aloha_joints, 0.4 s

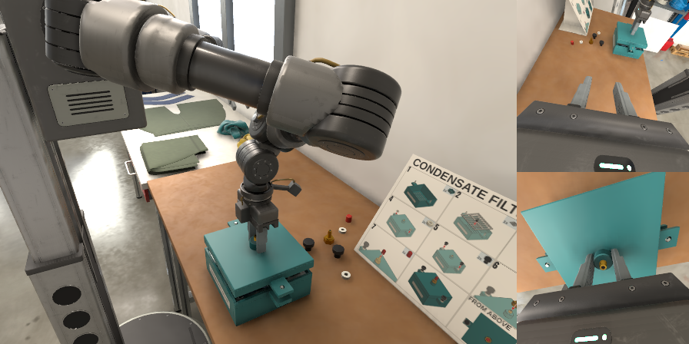R joints 75 42 -117 129 -67 -31 -8, 319 -274 944, 0 -1 -100, 4 -100 1, 31. L joints 79 61 -103 100 -30 36 48, 488 239 1100, -2 -85 -53, -100 1 1, 40. Torso joints 918. Base. Camera 81 -813 1454, 36 80 -48, 91 -41 0
[1.384, 1.057, -1.793, 1.747, -0.520, 0.623, 0.840, 0.36, 1.315, 0.727, -2.043, 2.258, -1.174, -0.543, -0.144, 0.29, 0.918, 0.000, 0.000, 0.000]

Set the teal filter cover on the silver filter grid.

[1.383, 1.058, -1.793, 1.748, -0.519, 0.623, 0.840, 0.36, 1.287, 0.727, -2.043, 2.239, -1.156, -0.571, -0.169, 0.00, 0.918, 0.000, 0.000, 0.000]
